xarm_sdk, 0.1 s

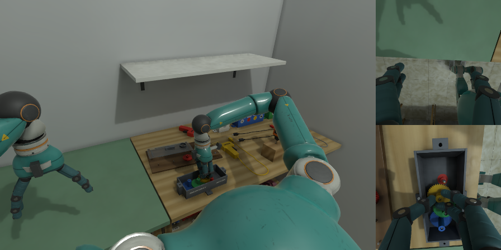R 432 -118 44, -3 -8 -100, -100 0 3, 2, tips 0 -13 144, 12 13 147, -12 0 144. L 361 361 221, 0 0 -100, 0 -100 0, 126, tips 0 75 145, 12 -74 147, -12 -74 147. Base. Camera -94 239 617, 78 -41 -48, -46 -89 2
right.set_servo_cartesian([432.3, -117.8, 44.1, 178.2, -4.3, -89.8])
right.set_gripper_position(14)
right.move_thumb(0.0, -12.7, 144.1)
right.move_index(11.5, 12.7, 146.9)
right.move_middle(-11.5, 0.3, 143.6)
left.set_servo_cartesian([360.6, 361.4, 220.7, 180.0, 0.0, 0.1])
left.set_gripper_position(850)
left.move_thumb(0.0, 75.1, 145.4)
left.move_index(11.5, -74.1, 146.5)
left.move_middle(-11.5, -74.1, 146.5)
base.move(0.0, 0.0, 0.0)

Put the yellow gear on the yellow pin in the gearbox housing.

right.set_servo_cartesian([432.5, -117.9, 44.5, 178.3, -4.3, -89.8])
right.set_gripper_position(53)
right.move_thumb(0.0, -14.7, 144.1)
right.move_index(11.5, 15.2, 146.8)
right.move_middle(-11.5, 3.9, 144.3)
left.set_servo_cartesian([360.9, 361.3, 220.7, 180.0, 0.0, 0.1])
base.move(-0.1, 0.0, 0.0)
